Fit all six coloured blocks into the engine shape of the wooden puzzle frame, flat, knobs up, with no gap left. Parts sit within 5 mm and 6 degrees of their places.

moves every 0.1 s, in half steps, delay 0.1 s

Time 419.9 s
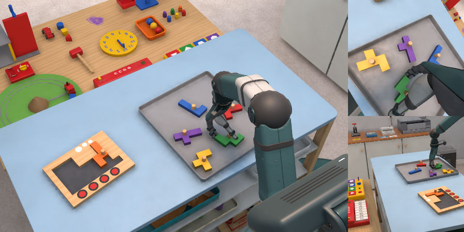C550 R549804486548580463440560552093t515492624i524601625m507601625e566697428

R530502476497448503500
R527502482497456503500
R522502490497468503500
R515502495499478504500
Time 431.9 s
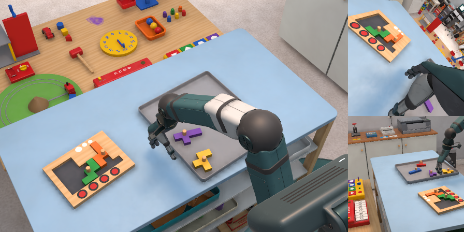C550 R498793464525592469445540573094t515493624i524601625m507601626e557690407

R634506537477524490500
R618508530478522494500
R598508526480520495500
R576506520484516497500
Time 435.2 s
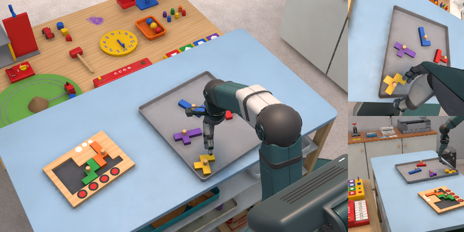C550 R533793465499578438507562578050t515514625i524577625m507581626e568689410

R497504497484582485500t500508500i500495500m500494500
R497506495486582482500t500503500i500497500m500495500
R494506495487582478500t500499500i500499500m500498500
R494508495489580477500t500504499i500497500m500496499
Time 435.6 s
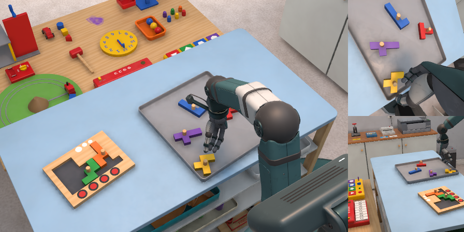C550 R533793465469573440555566551032t515523625i524570625m507570626e567690413

R493510493490578472500t500501500i500499500m500499500
R492512490491578468500t500505499i500498499m500498499
R491512492495578463500t500501500i500501500m500501500
R494514495496576459500i500501500
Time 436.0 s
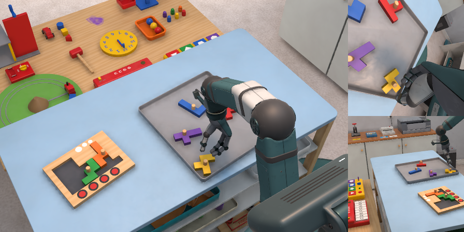C550 R532794464454578458585552504028t515525624i524568625m507567625e565691416

R498514496498574458500t500499500
R500516497500572455500
R501518499502568453500
R503518503505558456500
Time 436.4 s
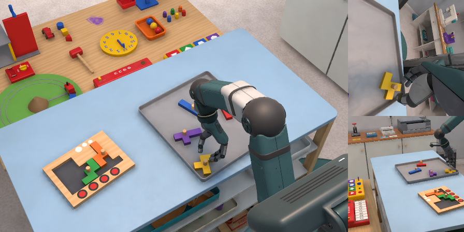C550 R531797462464591482585524454028t515525624i524569625m507568625e560694420

R506516505505548461500
R507512507504536469500
R509510508504526477500
R512506508502514489500
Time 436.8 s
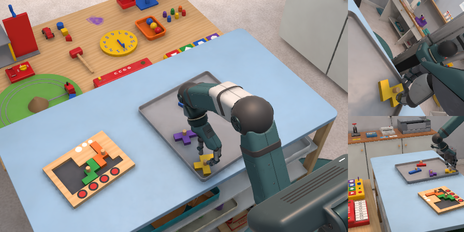C550 R530801462487599494566504425028t515525624i524569625m507568625e555698425

R513504509501504496500
hold
hold
hold
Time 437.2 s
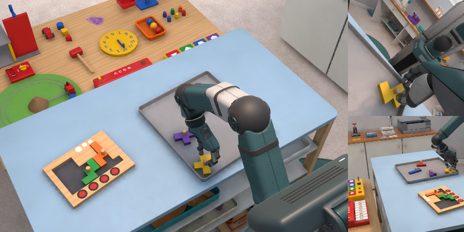C550 R530801462492600496562501421028t515525624i524569625m507568625e554699425

hold
R513502509
R516502512
R518502513500500500500
R518502513
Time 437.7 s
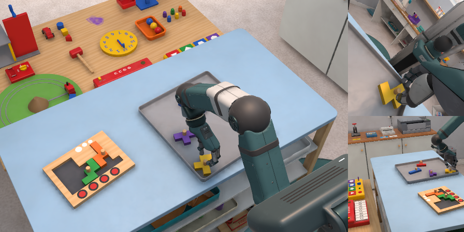C550 R531801462492600496561502421028t515525624i524569625m507568625e554699425

R515502511500500500500
hold
hold
R509506505
R506510503500498497500
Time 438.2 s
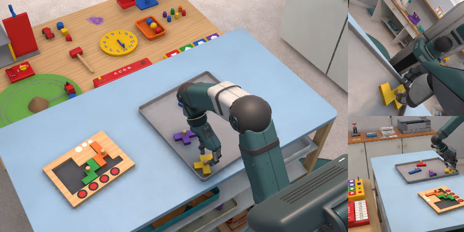C550 R531801462492600496561502421028t515525624i524569625m507568625e555699426

R507514504
R509518508
R513522509
R513522509
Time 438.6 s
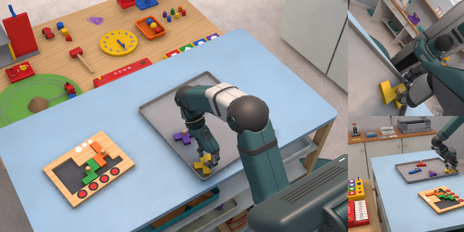C550 R530804462492600495562501421028t515525624i524569625m507568625e553700426

hold
hold
hold
R510508509t500504500i500496500m500495500
R510512509
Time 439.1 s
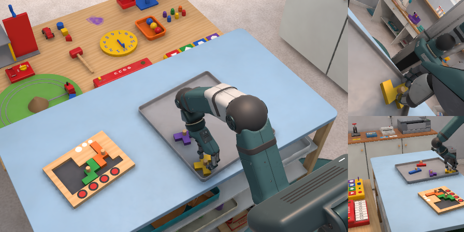C550 R531806461492600495562501421028t515525624i524569625m507568625e553701427

R510510509t500504500i500496500m500495500
R512506508t500503500i500496500m500495500
R512504508t500503500i500496500m500495500
Rt500503500i500495500m500495500
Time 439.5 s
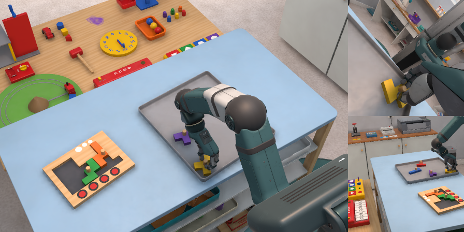C550 R530808462493600495562501421018t516530624i524564625m507562625e552701428

Rt499503500i500495500m500495500
Rt499503500i500495500m500495500
Rt500504500i500495500m500497500
Rt500499500i500495500m500500499
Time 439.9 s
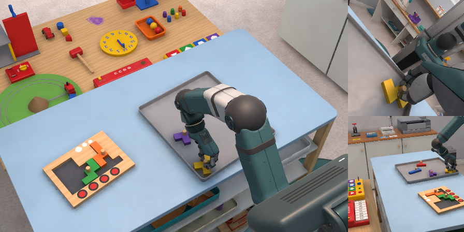C550 R530808461493600495562501421010t515532624i524558625m507557626e552701428

Rt500501500i499499500m500498499
Rt500506499i499498499m499496499
Rt501510498m499495499
hold
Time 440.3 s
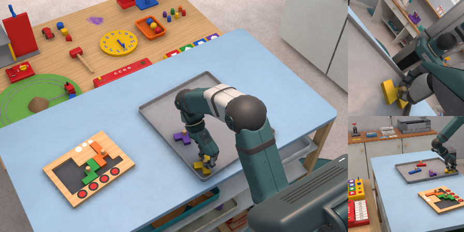C550 R530808461493600495562501421009t515532625i524556626m507556626e552701428

Ri499496499m500495498
hold
R512500508t500509497i499495498
R513480509m500495498
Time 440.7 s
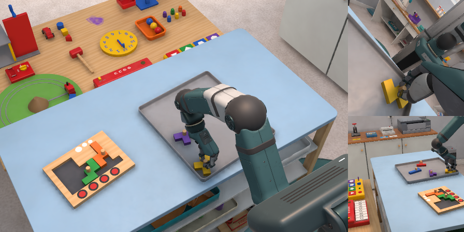C550 R530808461493600495562501421007t515533625i524556626m506555626e552701428

R510456509501498501500
R502444510502492507500
R490446508501480511500t500510497m499494497
R465464506501458525500
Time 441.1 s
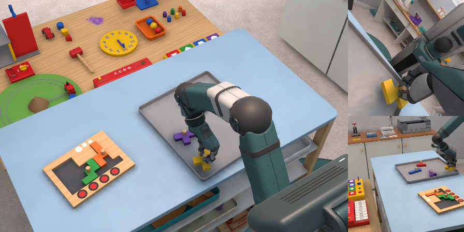C550 R529798461489599496565504424007t515533624i524556625m507555626e555698424

R441484503503438538500
R431494502504428541500t501511497
R428496502504424541500i499495499
R424496504505422539500
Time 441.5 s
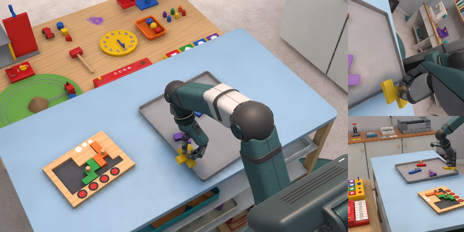C550 R514794460467593487588526461006t515534624i524556625m506555626e554694417

R421496501506420538500i498494498
R416498497508420536500
R411498495509420535500
R411498495510418533500
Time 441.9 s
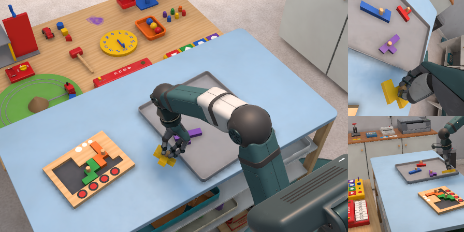C550 R497792460457584468585550517006t515534624i524556626m506555626e552694413

R412498496512416532500
R415500502513416528500
R418502504514418526500
R418504507518416525500
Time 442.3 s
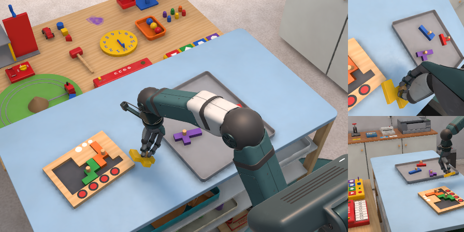C550 R479791459468581451547558566006t515534624i524556626m506555626e548695412

R421504510520416523500
R424504513522416520500
R426506514524418519500
R426506514526418518500t499511497
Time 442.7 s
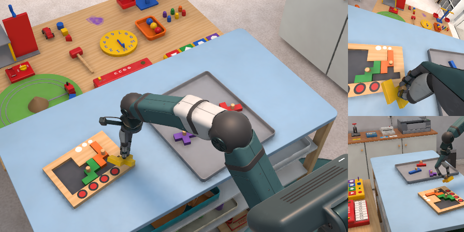C550 R461792459489587452490547588006t515534624i524556626m506555626e542698413

R426506514529418515500
R426506514533420514500
R429508514536420514500
R431508514537424512500
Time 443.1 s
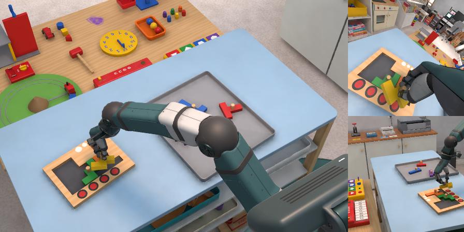C550 R442793458506597475437523574006t514534624i524556626m506555626e534702412

R437508516537428509500
R450514520533442508500
R466522520525456509500
R487532523513474506500
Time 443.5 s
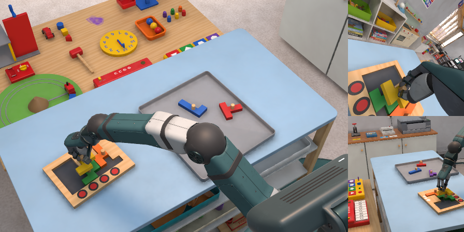C550 R426795457507600506409504541006t514534624i524556626m506555626e527706411

R504536528504486504500
R514524532
R519518530
Rt502508497i499492497
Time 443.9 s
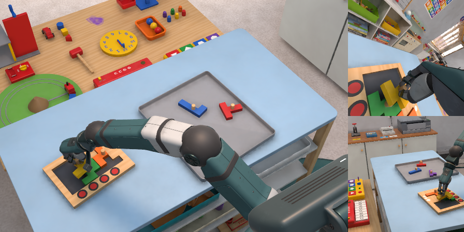C550 R423799456505599513406500533006t513536624i524557626m506556627e524709411

hold
R520514531
R520504531m500491496
R520494531496500504500
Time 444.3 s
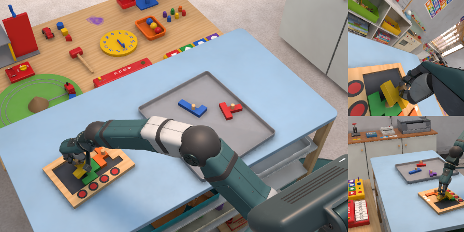C550 R423799456505599513406501533005t513536623i525556626m506557627e524709411

R521488530496502510500
R521486527495506517500
R521490527496508523500
R521494527496508523500
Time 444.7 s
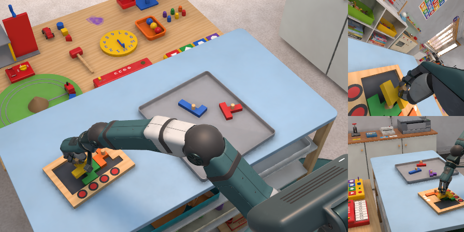C550 R423797455498599512408493538006t514534624i525555625m506555626e526707410

R521498527495508520500t502510498i498494498m500494497
R520500529495504517500
hold
R519502533497498503500
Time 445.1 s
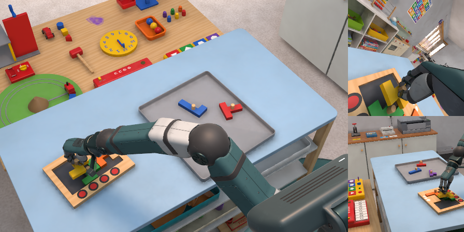C550 R423796454486598512412482543006t515534624i524555625m507555626e529704408

hold
hold
R515510535496496496500
R512518535495494490500
R512520535495492488500
